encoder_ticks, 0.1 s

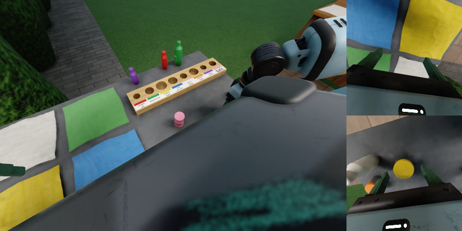R joints 44 107 -36 142 85 -65 46, 282 -397 875, 0 1 -100, 1 100 1, 86. L joints 118 74 -78 129 98 -99 55, 379 331 984, 0 0 -100, 1 100 0, 110. Torso joints 400. Base. Head -31 61. Camera 173 -34 1286, 42 -25 -87, -52 -85 0
2545,3262,1633,3663,3019,1304,2567,86,3390,2893,1155,3520,3159,920,2679,110,400,0,0,2048,1692,2739

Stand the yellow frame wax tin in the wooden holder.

2520,3234,1617,3654,2968,1312,2584,86,3390,2893,1155,3520,3159,920,2679,110,400,0,0,2048,1692,2739
